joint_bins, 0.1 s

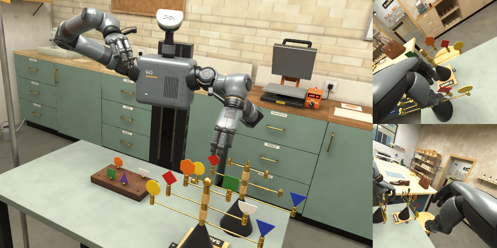R joints 102 76 -67 104 -84 44 -139, 552 -2 469, 26 45 -85, 83 34 44, 46, tips 17 16 123, 26 78 124, 6 78 124, -13 40 67. L joints 37 57 -9 102 56 -88 25, 636 342 257, 0 -5 -100, -100 5 0, 33, tips 17 -22 123, 26 -72 124, 6 -71 124, -13 -40 66. Torso joints 617. Camera 1489 381 645, -92 -16 -35, -21 97 10

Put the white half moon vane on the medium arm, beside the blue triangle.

128 128 128 128 128 128 128 124 128 128 128 128 128 128 128 128 128 128 128 128 128 126 126 138 127 125 133 86 128 128 128 128 128 128 128 128 128 128 128 128 128
